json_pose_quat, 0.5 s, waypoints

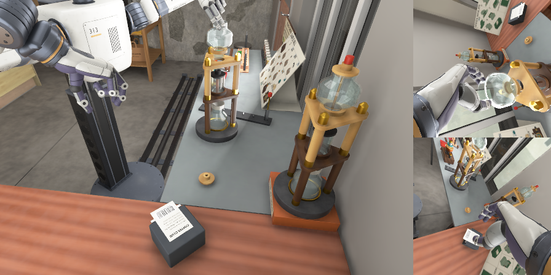R 550 -350 424, 0 0 -100, 34 94 0, 45, tips 15 16 124, 24 77 126, 6 77 125, -10 40 66, -21 39 59. L 522 203 478, 43 37 -82, -65 76 0, 48, tips 14 -13 124, 24 -77 125, 6 -76 125, -10 -43 56, -22 -42 51. Base. Camera 1019 -638 710, -43 66 -61, 84 55 0
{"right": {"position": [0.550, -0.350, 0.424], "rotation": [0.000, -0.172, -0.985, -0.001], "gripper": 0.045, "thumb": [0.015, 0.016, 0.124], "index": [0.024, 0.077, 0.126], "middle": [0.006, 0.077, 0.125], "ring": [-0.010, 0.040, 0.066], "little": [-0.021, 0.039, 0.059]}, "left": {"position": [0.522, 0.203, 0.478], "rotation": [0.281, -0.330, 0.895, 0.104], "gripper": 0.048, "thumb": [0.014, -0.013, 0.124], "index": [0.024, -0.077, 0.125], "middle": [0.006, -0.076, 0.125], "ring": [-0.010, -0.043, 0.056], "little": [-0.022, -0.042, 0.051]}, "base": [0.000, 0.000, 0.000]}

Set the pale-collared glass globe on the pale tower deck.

{"right": {"gripper": 0.046, "index": [0.025, 0.077, 0.126], "little": [-0.021, 0.040, 0.059]}, "left": {"position": [0.523, 0.202, 0.467], "gripper": 0.033, "thumb": [0.016, -0.034, 0.121], "index": [0.023, -0.067, 0.124], "middle": [0.006, -0.066, 0.122], "ring": [-0.010, -0.042, 0.057], "little": [-0.021, -0.041, 0.052]}}
